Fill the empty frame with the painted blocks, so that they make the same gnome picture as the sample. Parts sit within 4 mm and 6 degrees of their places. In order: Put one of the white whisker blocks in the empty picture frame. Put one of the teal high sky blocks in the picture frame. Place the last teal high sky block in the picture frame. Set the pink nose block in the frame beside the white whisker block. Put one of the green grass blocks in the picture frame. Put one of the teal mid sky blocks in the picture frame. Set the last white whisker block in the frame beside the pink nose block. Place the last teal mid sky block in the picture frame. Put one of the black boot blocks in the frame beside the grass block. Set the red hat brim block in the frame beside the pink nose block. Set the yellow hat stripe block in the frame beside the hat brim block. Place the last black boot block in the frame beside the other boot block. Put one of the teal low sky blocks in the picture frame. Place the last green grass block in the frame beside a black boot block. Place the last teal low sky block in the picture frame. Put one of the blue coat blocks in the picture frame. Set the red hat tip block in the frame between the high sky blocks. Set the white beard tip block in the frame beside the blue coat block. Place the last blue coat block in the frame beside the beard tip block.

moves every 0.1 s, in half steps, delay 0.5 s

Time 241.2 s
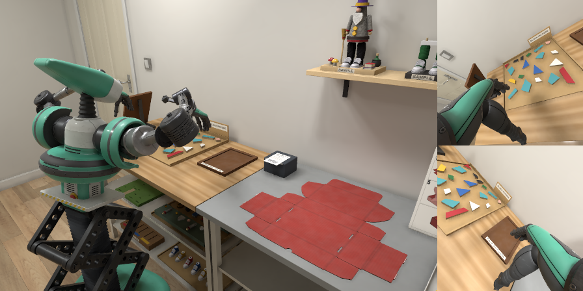C523 R471624587500600499548501588096t515488623i521606624m504606625r487607622l472604602e469578481 L374612647500600500452500412096t515512623i521394624m504394625r487393622l472396602e283594638

hold
L488496511498494496500
L468488530496486493500
L439478553491476487500
L415470575488466481500
L399466589485460479500
L395464594485458479500
L397464593487458479500
L399466592487458479500
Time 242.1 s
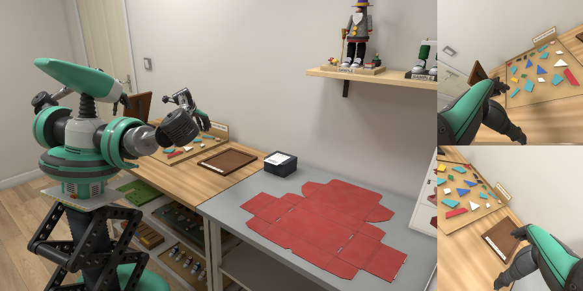C523 R471624587500600499548501588096t515488623i521606624m504606625r487607622l472604602e469578481 L370610651504600499458500409096t515512623i521394624m504394625r487393622l472396602e280595637

L398466590486456478500
L398466590486456478500
L398466590487458479500
L399466589486458480500e509492504
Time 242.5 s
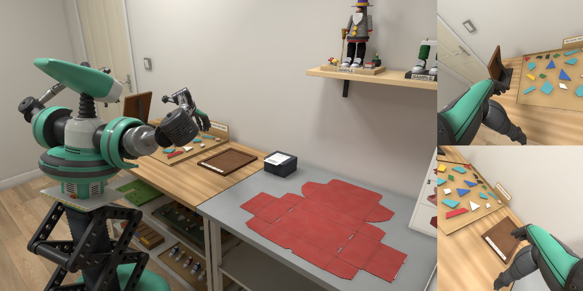C523 R471624587500600499548501588096t515488623i521606624m504606625r487607622l472604602e469578481 L351603668520597491483494402096t515512623i521394624m504394625r487393622l472396602e268599628

L399466589485456479500e515486512
L401466588486456478500e523478520
L405468586487458479500
R500498500 L409468582488460481500
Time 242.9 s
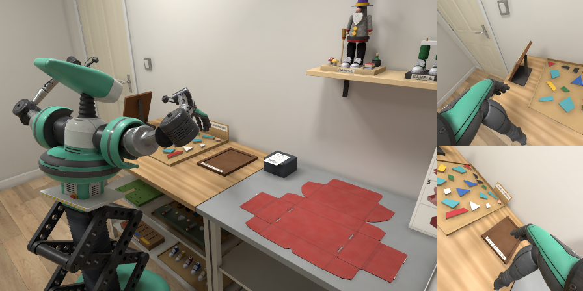C523 R471624587500600499548501588096t515488623i521606624m504606625r487607622l472604602e469578481 L329595688540591491514484402096t515512623i521394624m504394625r487393622l472396602e264601624

L426474567490468485500
L449482546493476490500
L474488524498486496500
L494494510500494500500
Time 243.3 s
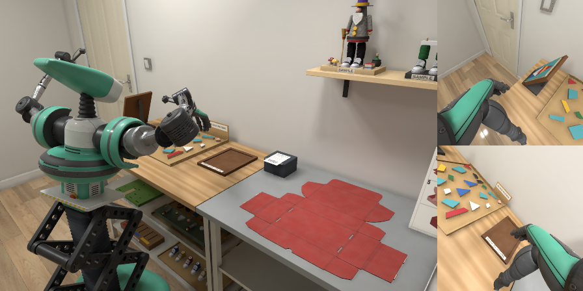C523 R471624587500600499548501588096t515488623i521606624m504606625r487607622l472604602e469578481 L309588707557582495538469413096t515512623i521394624m504394625r487393622l472396602e268597627

hold
hold
L500498500
hold
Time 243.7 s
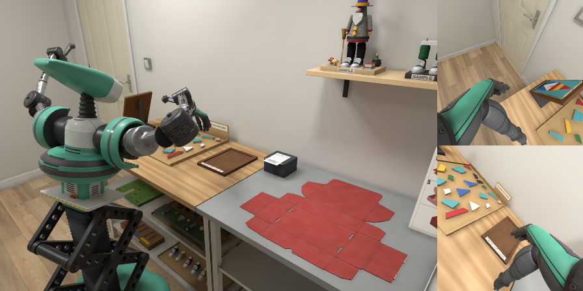C523 R471623587500600499548501588096t515488623i521606624m504606625r487607622l472604602e469578481 L298584717564577501549460423096t515512623i521394624m504394625r487393622l472396602e275592632

B500500495
B499499487
B499498476
B498498467
B498497458
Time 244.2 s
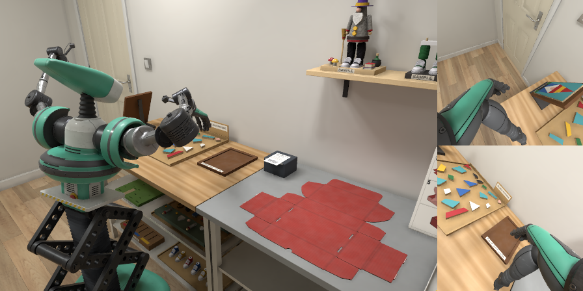C523 R471623587500600499548501588096t515488623i521606624m504606625r487607622l472604602e469578481 L297584717564577501550460423096t515512623i521394624m504394625r487393622l472396602e275592632

B497497450
B497496442
B497496434
B497495428
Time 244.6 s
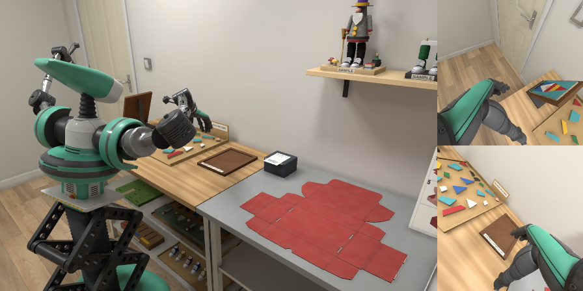C523 R474623580500600499553501585096t515488623i521606624m504606625r487607622l472604602e466578474 L308584720564577498545460420096t515512623i521394624m504394625r487393622l472396602e282592637

B496495423
B495494419
B495494415
B495494413
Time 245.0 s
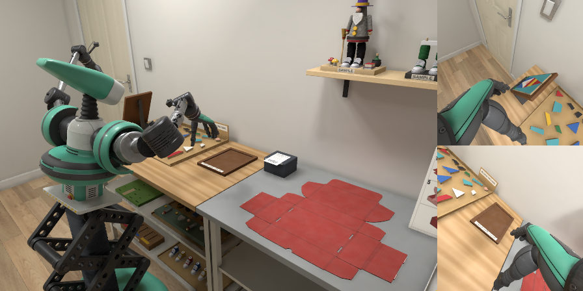C523 R480623563500600499564501577096t515488623i521606624m504606625r487607622l472604602e459578462 L334584724563577489534460415096t515512623i521394624m504394625r487393622l472396602e294592643

B496495412
B496495412
B496495412
B495494414
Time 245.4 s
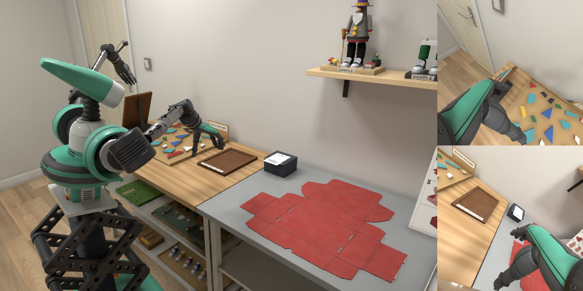C523 R484623529499600499581501559096t515488623i521606624m504606625r487607622l472604602e437578434 L383584721558577474512460409096t515512623i521394624m504394625r487393622l472396602e327592654

B495494417
B496494422
B496495427
B497496433
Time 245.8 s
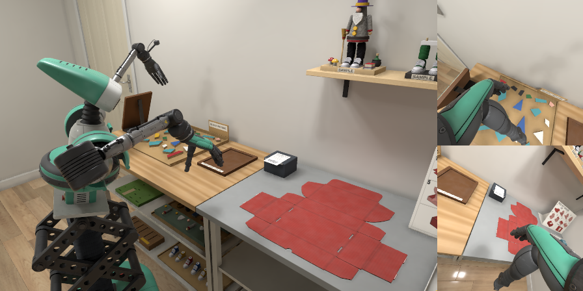C523 R481624496499600499593501537096t515488623i521606624m504606625r487607622l472604602e411578415 L430584707550577461489460409096t515512623i521394624m504394625r487393622l472396602e358592655

B497497439
B497497447
B497497456
B498497465
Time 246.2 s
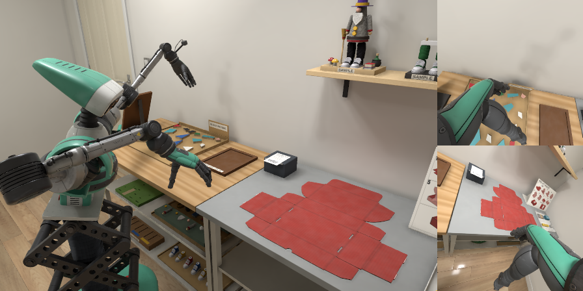C523 R470624467499600500599501516096t515488623i521606624m504606625r487607622l472604602e385578404 L467584684540577451469461413096t515512623i521394624m504394625r487393622l472396602e386592650

B499498474
B499499483
hold
hold
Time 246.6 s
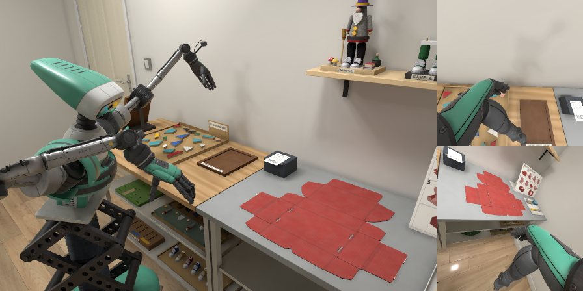C523 R460624451499600500600501502096t515488623i521606624m504606625r487607622l472604602e369578401 L488584666533577445457460419096t515512623i521394624m504394625r487393622l472396602e401592644

hold
hold
hold
hold
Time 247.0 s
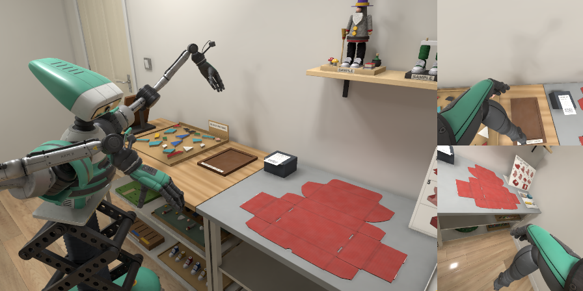C523 R455624444499600500600501495096t515488623i521606624m504606625r487607622l472604602e358578400 L497584656529577443452461422096t515512623i521394624m504394625r487393622l472396602e410592640

Li499500500m500507500r500502500
Li497500500m500533494r500520501l501508504
Li495500500m501555473r501552487l503537506
Li495500500m502551457r502562457l507561486
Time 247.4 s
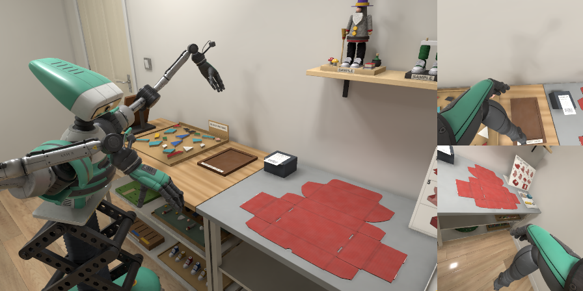C523 R455624444499600500600501495096t515488623i521606624m504606625r487607622l472604602e358578400 L496584657529577443452461422096t515512623i521394624m504394625r487393622l472396602e410592640

Lm502528461r502542447l506553460
Lr502514461l505527456
Lm500503492r501501487l501504474
Lm500500494r500500498l500500491
Lr500500498
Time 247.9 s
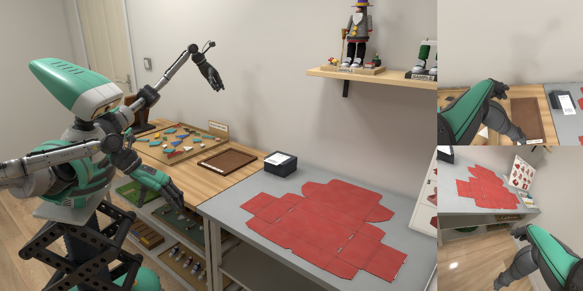C523 R455623444499600500600501495096t515488623i521606624m504606625r487607622l472604602e358578400 L496584657529577443452461422085t515512623i518395624m504429618r488418621l473409608e410592640

Lr500499497l500500498
Lt500499500i500504501r500500497l500499497
L484502504504492503500t500494502i500512502
L462504506509480504500t500488501i500517501l500500498
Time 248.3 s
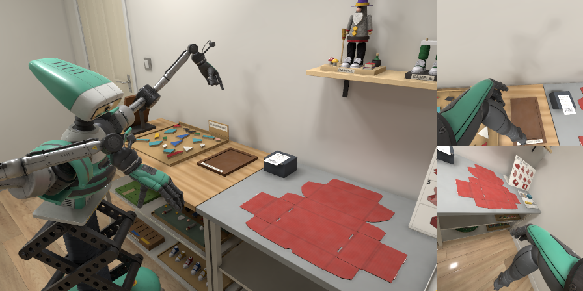C523 R455623444499600500600501495096t515488623i521606624m504606625r487607622l472604602e358578400 L496584657529577443452461422072t515512623i515395624m506457579r490460569l479462565e410592640

L434526511515468508500t500485501i500514501
L413554515519458511500i500511500
L405578517519452515500t500490500i500512500
L405588517518452518500t500488500i500511500
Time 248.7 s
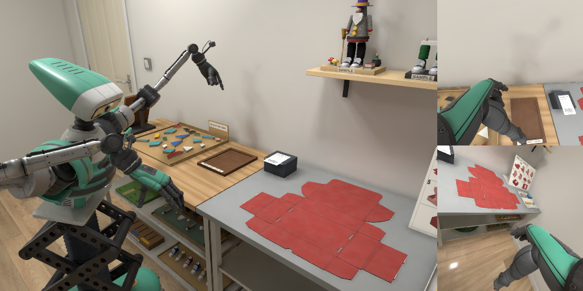C523 R455623444499600500600501495096t515488623i521606624m504606625r487607622l472604602e358578400 L496584657529577443452461422071t515512623i515396624m506456574r490460567l479461562e410592640

L412594516514456520500t500489500i500505500
L414598517512458519500t500490500i500505500
L416598516512458519500t500501500
L416598516510458520500t500490498i501516497m500500498r500499498l501500498e435522499
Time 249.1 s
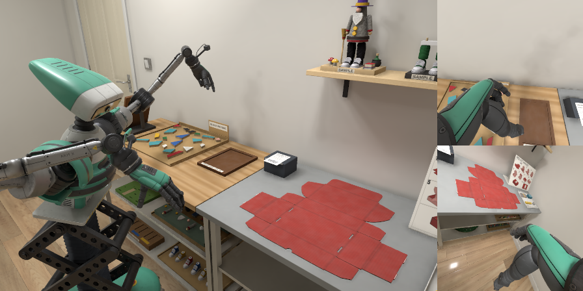C523 R455623444499600500600501495096t515488623i521606624m504606625r487607622l472604602e358578400 L483592660536584461475468409045t515496625i515415626m506456574r490460566l478461560e394601647

L418598515508458521500t500499500i500501500m500501500r500499500l501500500
L420600516506460521500t500499500i500499500m500500501r500500501
L420602516505460522500t499500500i499493501l500500501e446482491
L420600518502460521500t500499500e454458490
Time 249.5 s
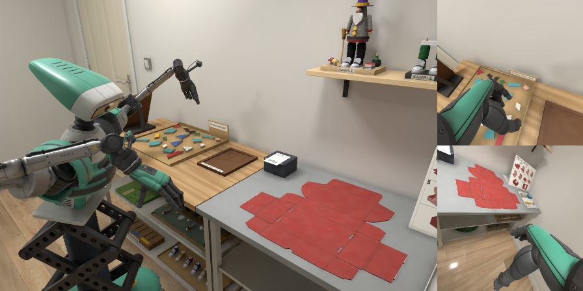C523 R455624444499600500600501495096t515488623i521606624m504606625r487607622l472604602e358578400 L468609663536591479505475403030t515485625i515424626m506456574r490460566l478461560e380605649

L418596519502460521500t500498500e458442488
L417596517500460522500e478440488
L417590517499460521500e491454491
L418582519497460521500
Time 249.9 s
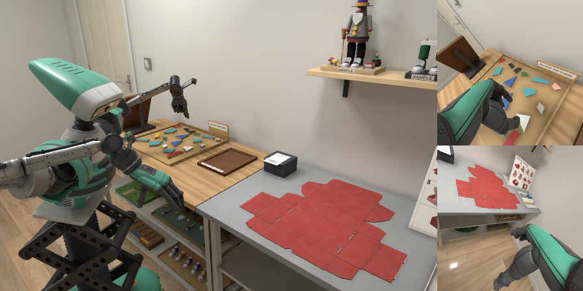C523 R455623444499600500600501495096t515488623i521606624m504606625r487607622l472604602e358578400 L449632667525597495539485409024t515482624i515429625m506457574r490460566l479461559e365608648

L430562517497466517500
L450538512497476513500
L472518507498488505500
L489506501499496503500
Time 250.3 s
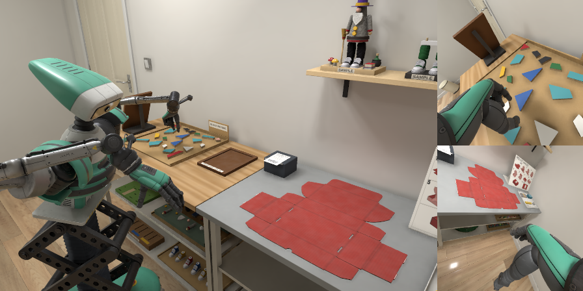C523 R455624444499600500600501495096t515488623i521606624m504606625r487607622l472604602e358578400 L434649671513599501561492421023t515480624i515427625m506456575r490460566l479461560e359599646

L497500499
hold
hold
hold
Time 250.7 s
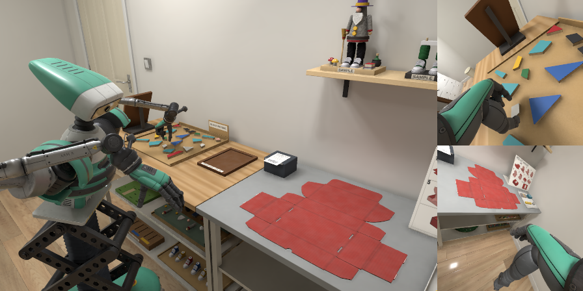C523 R455623444499600500600501495096t515488623i521606624m504606625r487607622l472604602e358578400 L419663674501600501579500439023t515480624i515427625m506456575r490460566l479461560e358595645

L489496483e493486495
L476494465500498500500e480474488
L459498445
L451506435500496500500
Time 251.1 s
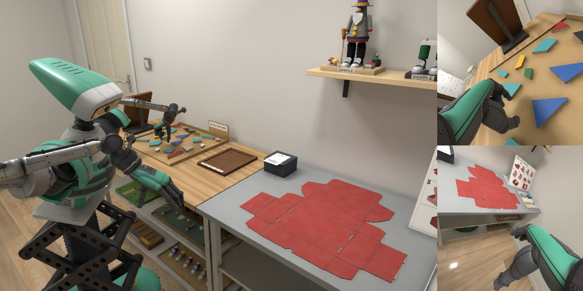C523 R455623444499600500600501495096t515488623i521606624m504606625r487607622l472604602e358578400 L418663674500600500580500440023t515480624i515427625m506456575r490460566l479461560e358595645

L459510445
L473510464
L487508484
hold
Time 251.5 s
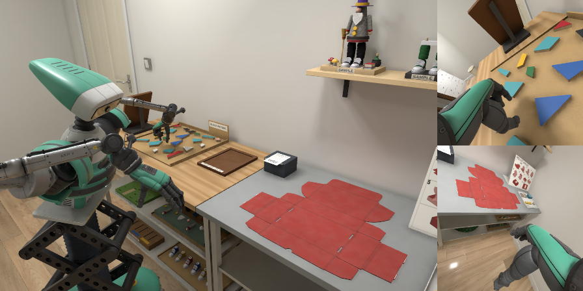C523 R455624444499600500600501495096t515488623i521606624m504606625r487607622l472604602e358578400 L416663671500600500580500440023t515480624i515427625m506456575r490460566l479461560e356593644

hold
hold
L496506493497498499500
L495512489497496499500
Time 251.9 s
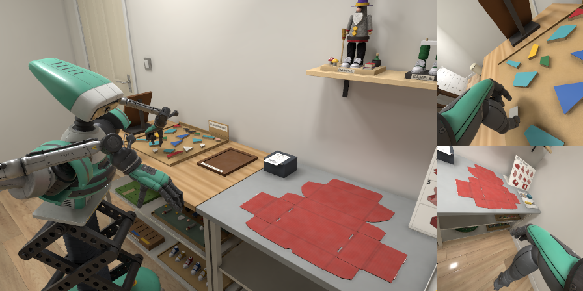C523 R455623444499600500600501495096t515488623i521606624m504606625r487607622l472604602e358578400 L408665660500600501581500441023t515480624i515427625m506456575r490460566l479461560e350589640

L495514491498496501500
L498514496
L500516500
L500516500
